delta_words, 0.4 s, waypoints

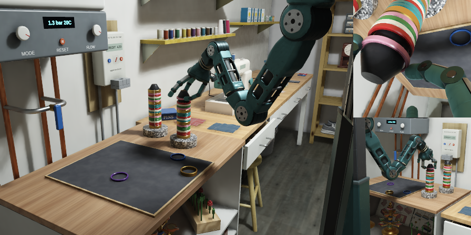R 37 310 1258, -47 89 -2, 11 4 -99, 87, tips 0 -71 152, -1 0 146, -73 42 153. Base. Camera 523, 0 30 96, 100 0 0

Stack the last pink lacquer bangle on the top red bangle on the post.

R down 11 tipaway 0 close 14t500517502i492496494m500500500 B501500500
